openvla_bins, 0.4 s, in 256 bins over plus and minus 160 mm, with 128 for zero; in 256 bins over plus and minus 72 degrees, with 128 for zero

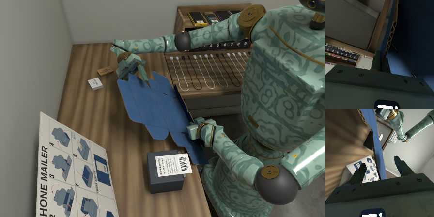R -98 -88 908, 40 82 -41, 70 -56 -45, 80. L 133 68 1010, -23 -14 96, -94 30 -18, 3. Base. Camera 766, 3 -70 -71

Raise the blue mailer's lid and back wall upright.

131 134 125 128 128 128 11 128 128 128 128 128 128 0 128 128 128
